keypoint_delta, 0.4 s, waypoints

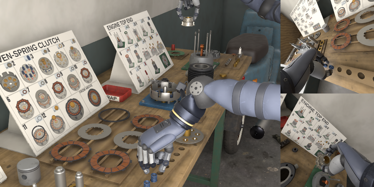R 211 268 1565, 0 100 0, -93 0 36, 38, tips 14 19 124, 24 72 125, 6 73 125, -10 43 56, -22 42 51. L 33 483 718, 0 100 0, 98 0 18, 11, tips 15 -28 125, 15 -65 125, 7 -44 74, -10 -41 67, -21 -38 59. Base. Camera 532, 0 37 93, 100 0 0

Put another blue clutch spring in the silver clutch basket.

R500499500486500505514500494t503529492i498487497m500487496r500499500l501498502 L501514500503500500494500498t500499500i499501500m500500500r500500500l500500500 B500500499
